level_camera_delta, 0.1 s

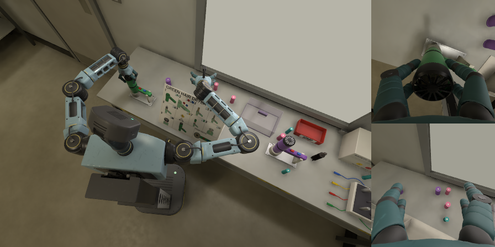R 80 876 681, 7 57 82, 100 0 -9, 112, tips 19 -66 131, 19 66 131, -19 65 131, -19 -66 131. L -391 1014 778, -1 100 0, 99 1 -14, 44, tips 20 30 131, 19 -30 131, -19 -29 131, -19 29 131. Base. Camera 1997, -2 91 41, 100 2 0

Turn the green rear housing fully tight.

R500500500t500501500m500500500r500500500 L500499500500501500506t500504500i500495500m500494500r500505500 B500500500
